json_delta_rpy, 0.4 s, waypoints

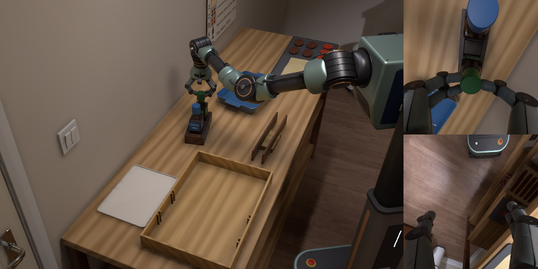R 535 -195 121, 0 0 -100, 0 100 0, 126, tips 0 -75 146, 12 74 147, -12 74 147. L 525 602 159, 1 0 -100, 27 96 0, 26, tips 0 23 129, 12 -20 130, -12 -20 130. Base. Camera -1052 823 1229, 77 -11 -63, -14 -99 0

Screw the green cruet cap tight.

{"right": {"position": {"x": 0.1, "y": 0.2, "z": 0.0}, "thumb": {"thumb_x": 0.0, "thumb_y": 0.1, "thumb_z": 0.0}, "index": {"index_x": 0.0, "index_y": -0.1, "index_z": 0.0}, "middle": {"middle_x": 0.0, "middle_y": -0.1, "middle_z": 0.0}}, "left": {"position": {"x": 0.4, "y": 0.4, "z": -2.6}, "rotation": {"roll": 0.5, "pitch": 0.3, "yaw": -12.2}, "grip": 0.09, "thumb": {"thumb_x": 0.0, "thumb_y": -18.0, "thumb_z": -10.2}, "index": {"index_x": 0.0, "index_y": 16.2, "index_z": -7.8}, "middle": {"middle_x": 0.0, "middle_y": 15.3, "middle_z": -8.2}}, "base": {"forward": -0.1, "left": 0.1, "turn_left": 0.0}}
